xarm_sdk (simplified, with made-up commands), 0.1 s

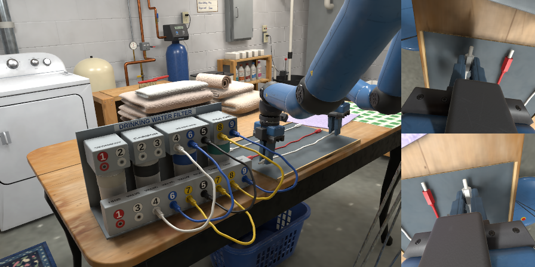R 355 -560 37, -2 -10 -99, -97 26 0, 14. L 470 -169 40, 4 9 -100, 95 -32 1, 14. Base. Camera 45 728 485, 58 -75 -33, -80 -60 -5
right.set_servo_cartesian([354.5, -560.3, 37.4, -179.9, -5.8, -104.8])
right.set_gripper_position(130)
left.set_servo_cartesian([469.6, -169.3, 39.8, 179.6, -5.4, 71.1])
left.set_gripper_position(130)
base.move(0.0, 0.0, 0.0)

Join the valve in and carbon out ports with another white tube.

right.set_servo_cartesian([356.3, -544.3, 60.7, -179.6, -6.4, -102.2])
right.set_gripper_position(3)
left.set_servo_cartesian([457.3, -153.6, 73.3, 177.0, -5.8, 68.2])
left.set_gripper_position(0)
base.move(0.0, -0.1, 0.0)
